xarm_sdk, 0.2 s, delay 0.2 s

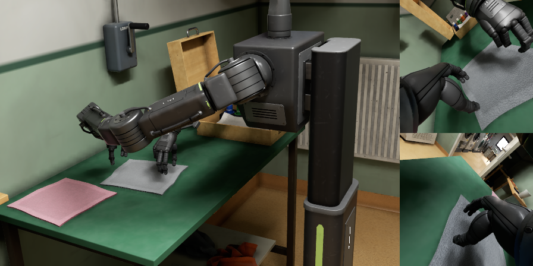R 434 11 867, 0 1 -100, -5 100 1, 56, tips 13 5 104, 20 73 106, 5 74 105, -8 33 56, -18 33 50. L 586 82 904, 0 -3 -100, -9 100 -3, 56, tips 12 -5 105, 20 -73 106, 5 -74 105, -9 -33 56, -18 -33 50. Base. Camera -433 1311 1532, 47 -82 -33, -87 -48 -4
right.set_servo_cartesian([434.0, 11.1, 867.3, 179.7, -0.1, -177.3])
right.set_gripper_position(593)
right.move_thumb(12.6, 4.8, 104.3)
right.move_index(20.0, 73.4, 105.7)
right.move_middle(5.3, 73.8, 105.1)
right.move_ring(-8.3, 33.5, 55.5)
right.move_little(-18.1, 32.8, 50.2)
left.set_servo_cartesian([586.4, 81.6, 904.0, -178.5, -0.3, -174.8])
left.set_gripper_position(589)
left.move_thumb(12.3, -4.8, 104.7)
left.move_index(19.9, -73.1, 105.6)
left.move_middle(5.5, -73.5, 105.4)
left.move_ring(-8.6, -33.4, 55.9)
left.move_little(-18.1, -32.5, 50.3)
base.move(0.0, 0.0, 0.0)

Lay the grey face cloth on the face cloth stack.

right.set_servo_cartesian([456.0, 13.0, 874.7, 179.6, -0.4, -173.6])
right.set_gripper_position(592)
right.move_thumb(13.0, 4.9, 104.3)
right.move_index(20.7, 73.8, 105.3)
right.move_middle(5.9, 73.9, 104.8)
right.move_ring(-8.3, 33.4, 55.5)
right.move_little(-17.8, 32.7, 49.6)
left.set_servo_cartesian([595.9, 34.2, 879.8, -178.4, 0.0, -173.8])
left.set_gripper_position(594)
left.move_thumb(12.4, -4.6, 104.7)
left.move_index(19.9, -73.3, 105.6)
left.move_middle(5.4, -74.3, 105.4)
left.move_ring(-8.7, -33.4, 55.7)
left.move_little(-17.9, -32.5, 50.4)
base.move(0.0, -0.1, 0.0)
